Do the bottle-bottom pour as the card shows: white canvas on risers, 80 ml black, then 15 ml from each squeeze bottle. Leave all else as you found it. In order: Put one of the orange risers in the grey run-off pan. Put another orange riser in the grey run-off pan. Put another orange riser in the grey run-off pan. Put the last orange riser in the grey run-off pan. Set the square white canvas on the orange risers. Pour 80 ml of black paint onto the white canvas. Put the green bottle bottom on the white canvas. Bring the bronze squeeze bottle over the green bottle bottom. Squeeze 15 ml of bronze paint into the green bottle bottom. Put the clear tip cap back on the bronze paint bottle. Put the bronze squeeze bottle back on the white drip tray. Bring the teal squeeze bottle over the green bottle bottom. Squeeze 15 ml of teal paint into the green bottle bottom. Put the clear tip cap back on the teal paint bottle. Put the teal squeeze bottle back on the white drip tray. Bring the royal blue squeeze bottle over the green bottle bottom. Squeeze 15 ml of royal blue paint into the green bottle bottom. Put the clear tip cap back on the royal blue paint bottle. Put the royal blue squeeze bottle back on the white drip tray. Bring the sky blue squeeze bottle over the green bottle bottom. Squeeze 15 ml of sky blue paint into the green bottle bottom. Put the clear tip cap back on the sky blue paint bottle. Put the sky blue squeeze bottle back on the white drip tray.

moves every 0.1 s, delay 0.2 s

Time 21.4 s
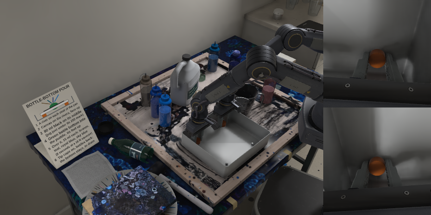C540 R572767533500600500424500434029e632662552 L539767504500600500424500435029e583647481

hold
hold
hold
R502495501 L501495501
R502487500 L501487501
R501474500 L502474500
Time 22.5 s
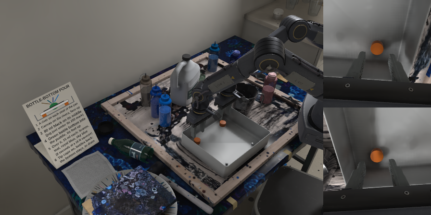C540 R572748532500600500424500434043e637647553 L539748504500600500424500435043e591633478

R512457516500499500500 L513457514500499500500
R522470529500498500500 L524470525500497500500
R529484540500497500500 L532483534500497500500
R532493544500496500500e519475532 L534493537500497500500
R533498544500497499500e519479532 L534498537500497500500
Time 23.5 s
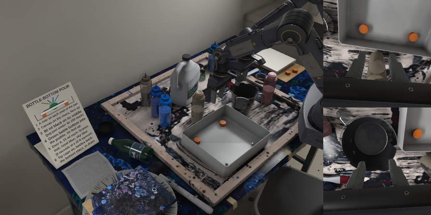C540 R596725565500600500430500428043e659619579 L564725532500600500430500428043e607617489

R532500543500496500500 L534500536500497499500
R533499544500497499500 L535499537501497500500
R533499544500497499500 L535499537501497500500
R532499543500497500500 L534499536500496500500
R531500543500497500500 L533500537500496500500
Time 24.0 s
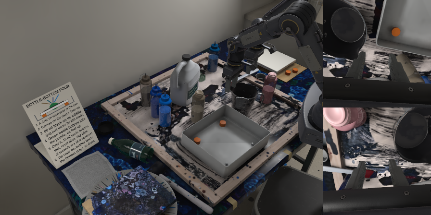C540 R615725591500600500436500424043e673614592 L585725554500600500435500424043e613616501

R532500543501497500500 L533500536500497500500
R533501544501497500500 L535501537501497500500
R532503543500497500500 L535503536501497500500e510508526
R532505543500496499500 L534506536500497500500
R531508541500496499500 L532508535500497500500
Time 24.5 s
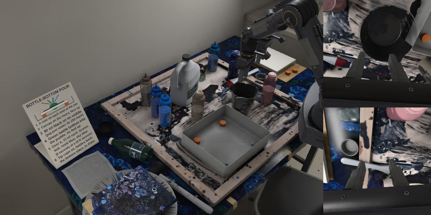C540 R630726613500600500440500420043e686612602 L601726572500600500440500420043e619618515

R531510541501497500500 L532510535501497500500
R531512542501497500500 L533513535501497500500
R531514542500497500500 L533514534500497500500
R530515541500497500500 L532515534500497500500
R530514540501497500500 L532515534501497500500
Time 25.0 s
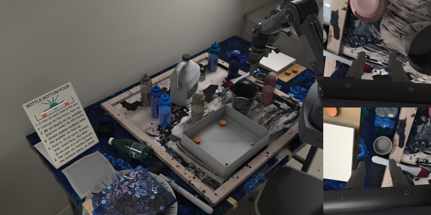C540 R647732636500600500445500416043e694615612 L619732592500600500444500417043e628626532

R530514540501497500500 L532514534501497500500
R524511531 L525511526501497500500
R511504514500499500500 L512505511
hold
hold
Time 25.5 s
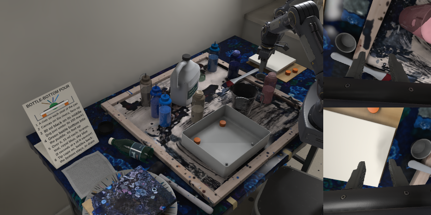C540 R661739656500600500449499414043e698621620 L634739608500600500449499414043e637635544

hold
R501500499
hold
L499499498
hold
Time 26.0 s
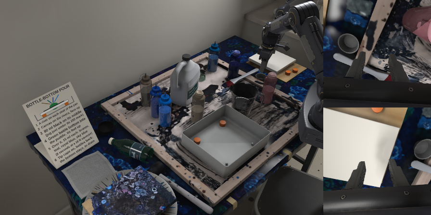C540 R661739656500600500449500414043e698621620 L634739608500600500449500414043e636635544

hold
hold
B500500499
B501499491
B502499475
L501500499 B503498458
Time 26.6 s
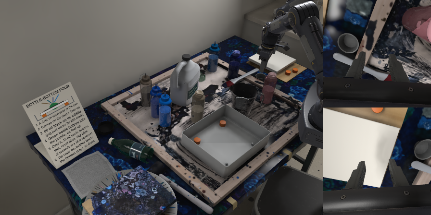C540 R663739656500600500448500414043e699621620 L634739609500600500448500414043e637635545

B504497444
B505496436
B505496435
B504497439
B503498448
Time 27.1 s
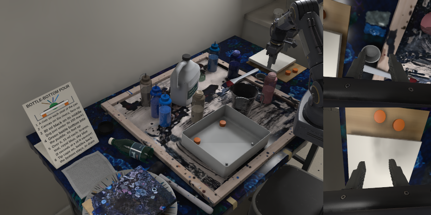C540 R692739664500600500432500427043e720621621 L654739623500600500432500427043e644635559

B503498463
B502499480
hold
hold
hold
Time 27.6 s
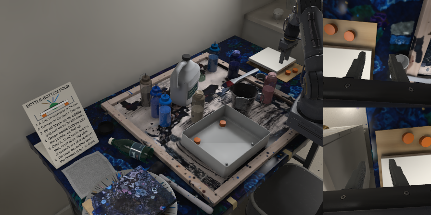C540 R709739665500600500424500435043e732621619 L667739629500600500424500435043e649635567

hold
R499501497 L498501497
R491512486500497500500 L490509487
R482524475500493500500 L481519477
R478531469500492500500 L476524472
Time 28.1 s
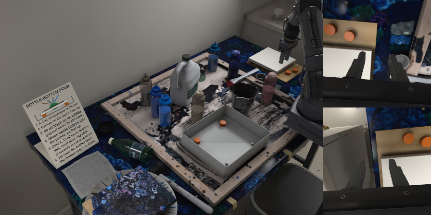C540 R707741663500600500425500434043e731621619 L665741627500600500424500435043e648634566

R479531470501492500500 L477521475
R481530473501493500500 L486513484
R483528476500494500500 L496504493
R489525484500496501500
R494522491500497501500 L500499499
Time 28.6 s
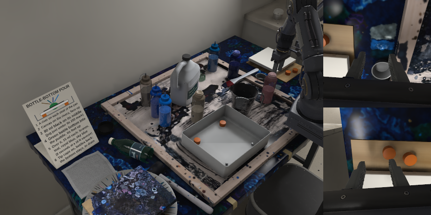C540 R697757649500600500434500425043e718628624 L656750617500600500424500435043e643633565

R498517496500499500500
R499514498
R500507499
hold
R500499499
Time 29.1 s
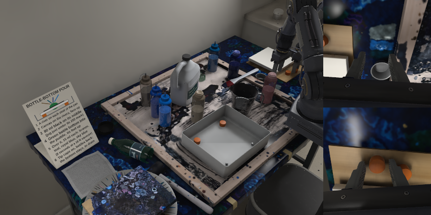C540 R695767646500600500437500423043e713634628 L656750617500600500424500435043e643633565

R500499499500500500472
hold
hold
hold
hold
hold
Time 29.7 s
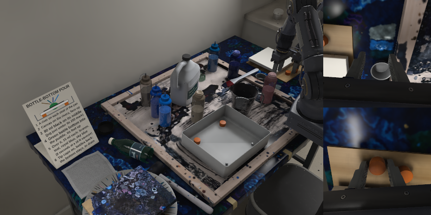C540 R695767646500600500437500423029e713634628 L656750617500600500424500435043e643633565

R500497499
R500486499
R503475501 L502500501
R512470508 L513504510
R521473517 L526508521
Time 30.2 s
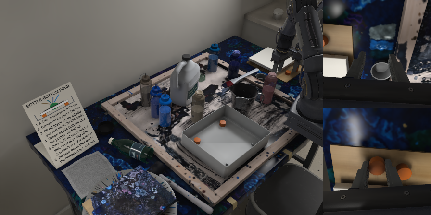C540 R696760647500600500437500423028e716630626 L657750618500600500424500435043e643633566

R527477523 L532510526
R531479526 L532511527
R532480527 L531511526
R533479527 L531511526
R532479527 L529512523
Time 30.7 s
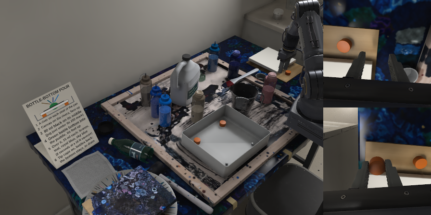C540 R712748661500600500437499423028e732625622 L674756632500600500424500435043e654646573

R530481525 L524514519
R519488515 L516516513
R507495504 L508516506
L502515501
L500512499
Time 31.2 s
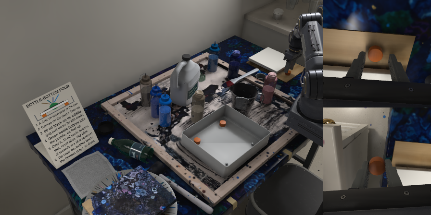C540 R722742669500600500437500423028e740624621 L683765640500600500424500435043e662662578

L500507499
L500502499
hold
L499499499500499500472
hold
L500499498
